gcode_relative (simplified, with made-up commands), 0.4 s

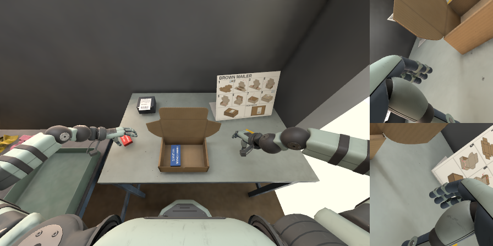R 428 -268 908, 0 0 -100, 98 19 0, 75, tips 13 -4 104, 18 83 105, 3 83 105, -10 83 102. L 462 307 888, 11 -23 -97, -47 84 -25, 81, tips 12 8 104, 18 -87 105, 3 -88 106, -11 -88 102. Base. Head 0 52. Camera 128 1 1465, 61 0 -79, 0 -100 0

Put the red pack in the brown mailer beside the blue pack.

T1 G91 G1 X45.3 Y-47.7 Z-14.0 A0.2 B-0.1 C-15.8 S74.3
T2 G91 G1 X21.9 Y21.0 Z-7.7 A4.2 B2.2 C2.1 S80.6
